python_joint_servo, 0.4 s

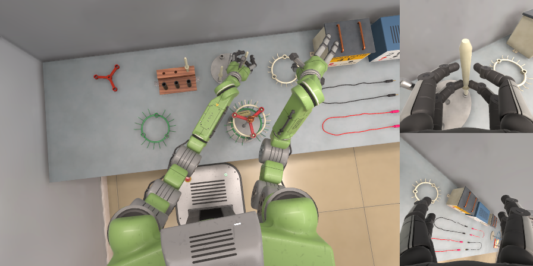R joints 20 4 51 100 38 -131 70, 562 -418 397, 66 -42 -62, 34 -57 75, 126, tips 18 -74 147, 18 74 147, -18 74 147, -18 -74 147. L joints -37 22 24 52 9 -50 107, 670 -229 148, 69 -46 -56, -56 -83 0, 25, tips 18 20 147, 18 -21 147, -18 -11 144, -18 11 143. Torso joints 738. Base. Camera 235 -2 1345, 11 1 -99, -11 -99 -2
right.servo_j([0.349, 0.076, 0.896, 1.740, 0.660, -2.286, 1.229])
right.gripper.move(0.126)
right.move_thumb(0.018, -0.074, 0.147)
right.move_index(0.018, 0.074, 0.147)
right.move_middle(-0.018, 0.074, 0.147)
right.move_ring(-0.018, -0.074, 0.147)
left.servo_j([-0.642, 0.383, 0.427, 0.915, 0.163, -0.868, 1.871])
left.gripper.move(0.025)
left.move_thumb(0.018, 0.020, 0.147)
left.move_index(0.018, -0.021, 0.147)
left.move_middle(-0.018, -0.011, 0.144)
left.move_ring(-0.018, 0.011, 0.143)
torso.move(0.738)
base.move(0.000, 0.000, 0.000)

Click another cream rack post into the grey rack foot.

left.servo_j([-0.639, 0.394, 0.387, 0.888, 0.144, -0.788, 1.827])
left.move_middle(-0.018, 0.006, 0.135)
left.move_ring(-0.018, -0.006, 0.135)
